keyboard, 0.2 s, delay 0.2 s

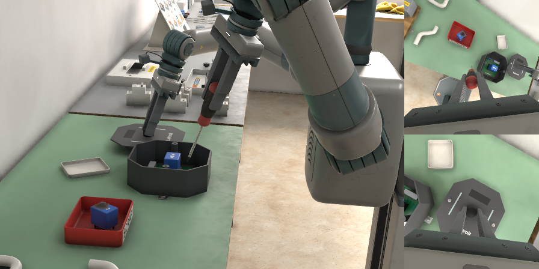R -125 620 1721, -30 95 -9, -26 0 96, 31. L 39 389 1284, -29 94 18, -41 -29 86, 28. Base. Camera 1512, 2 34 94, 100 -5 0

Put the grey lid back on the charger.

R> d9 r18 s27 x31 L> x28
